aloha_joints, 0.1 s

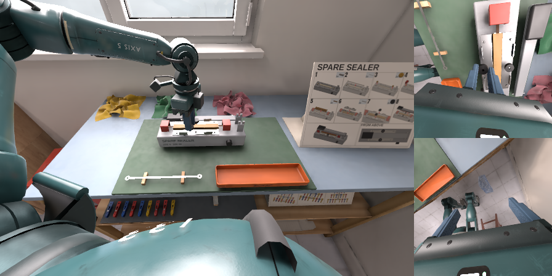R joints 143 70 -107 109 -61 115 -137, 337 -341 305, 0 1 -100, 0 -100 -1, 110. L joints 123 41 -124 105 -69 74 145, 452 195 120, 1 0 -100, 100 2 1, 22. Torso joints 245. Base. Head 18 45. Camera 107 25 435, 67 22 -71, 31 -95 0
[2.139, 0.710, -2.157, 1.828, -1.208, 1.290, 2.528, 0.20, 2.498, 1.216, -1.864, 1.903, -1.057, 2.005, -2.385, 1.00, 0.245, 0.000, 0.000, 0.000, 0.313, 0.784]

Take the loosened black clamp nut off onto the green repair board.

[2.172, 0.878, -2.150, 1.963, -1.260, 1.351, 2.132, 0.00, 2.499, 1.215, -1.864, 1.904, -1.057, 2.005, -2.384, 1.00, 0.245, 0.000, 0.000, 0.000, 0.312, 0.783]
